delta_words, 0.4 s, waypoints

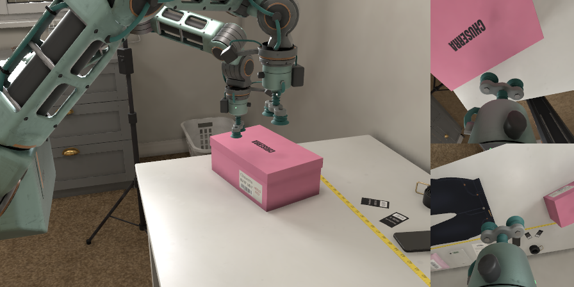R 107 294 801, 0 100 0, -25 0 97, 40. L 54 474 1175, 0 100 0, -27 0 -96, 40. Camera 672, -1 39 92, 100 2 0

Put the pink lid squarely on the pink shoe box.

R right 0 tipaway 0 L left 34 up 25 near 9 tipaway 0
